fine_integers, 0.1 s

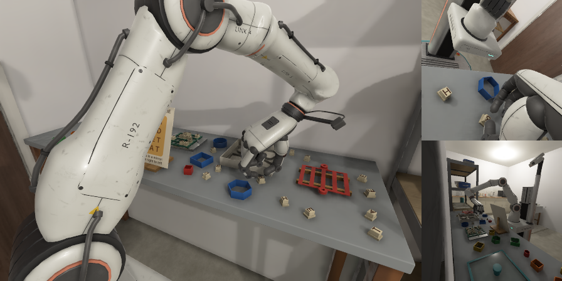R 514 -136 840, 10 10 -99, -71 71 0, 6, tips 25 47 155, 25 87 157, 9 62 105, -14 57 94, -31 56 84. Base. Camera -25 -268 1189, 81 44 -39, 47 -88 -2
51357,-13567,84011,-11546,27785,860,626,2478,4661,15452,2538,8677,15703,884,6157,10498,-1389,5702,9385,-3062,5576,8437,0,0,0

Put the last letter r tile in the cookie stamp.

51369,-13595,83321,-11552,27787,868,319,2425,4929,15454,2566,8321,15642,831,6206,10481,-1489,5702,9387,-2987,5591,8394,4,-8,2
